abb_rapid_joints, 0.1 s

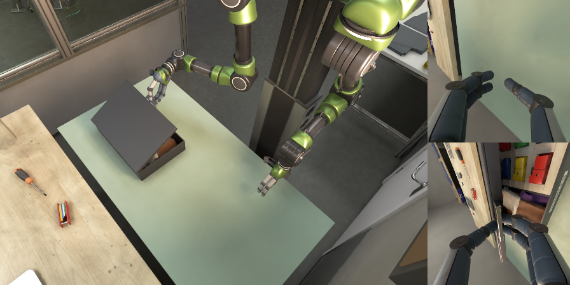R joints 71 -17 104 93 -83 96, 380 -419 1081, 76 26 -60, -62 0 -79, 3, tips 0 -9 144, 12 11 145, -12 11 147. L joints 3 -42 123 0 -79 -3, 285 225 977, 67 0 -74, -74 0 -67, 18, tips 0 18 146, 12 -17 147, -12 -17 146. Torso joints 841. Base. Camera 801 423 2084, -39 -39 -83, -74 68 3
T_ROB_R: MoveAbsJ [71.5,-16.8,104.1,93.2,-82.9,95.9], vmax, fine, tool0;
T_ROB_R: g_MoveTo 2.5;
T_ROB_R: Set_thumb [0.0,-8.7,143.9];
T_ROB_R: Set_index [11.5,10.8,145.4];
T_ROB_R: Set_middle [-11.5,11.2,146.6];
T_ROB_L: MoveAbsJ [2.9,-42.5,123.4,0.2,-78.7,-3.1], vmax, fine, tool0;
T_ROB_L: g_MoveTo 18.0;
T_ROB_L: Set_thumb [0.0,18.3,145.6];
T_ROB_L: Set_index [11.5,-16.7,146.6];
T_ROB_L: Set_middle [-11.5,-17.0,146.4];
Set_torso [840.7];
Set_base [0.0,0.0,0.0];

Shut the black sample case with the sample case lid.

T_ROB_R: MoveAbsJ [75.5,-16.0,96.1,97.2,-88.6,88.2], vmax, fine, tool0;
T_ROB_R: g_MoveTo 0.0;
T_ROB_R: Set_thumb [0.0,3.1,138.2];
T_ROB_R: Set_index [11.5,1.7,141.4];
T_ROB_R: Set_middle [-11.5,-5.6,138.2];
T_ROB_L: MoveAbsJ [3.0,-42.5,123.4,0.2,-78.6,-3.3], vmax, fine, tool0;
T_ROB_L: g_MoveTo 18.4;
T_ROB_L: Set_thumb [0.0,18.9,145.7];
T_ROB_L: Set_index [11.5,-16.5,146.1];
T_ROB_L: Set_middle [-11.5,-17.1,146.4];
